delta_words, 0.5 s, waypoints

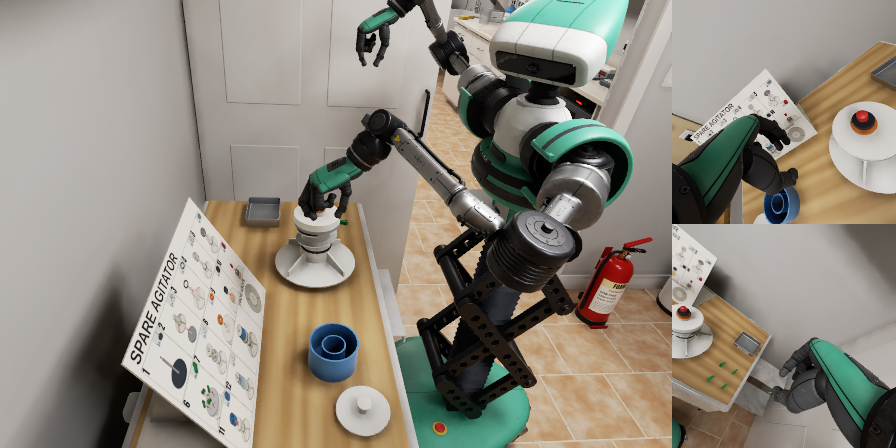R 110 286 1226, 0 100 0, -100 0 -8, 7, tips 15 31 124, 15 62 125, 6 44 75, -10 40 66, -21 39 59. L 10 488 771, 0 100 0, 100 0 9, 36, tips 15 -22 124, 24 -73 125, 6 -72 125, -10 -40 65, -21 -39 59. Base. Camera 751, 3 56 83, 100 -6 0

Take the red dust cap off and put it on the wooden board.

R down 1 open 1t500500500i500501500m500500500r500500500l500500499 L left 18 up 3 away 125 open 1t500501500i500500500m500499500r500500501l500501501
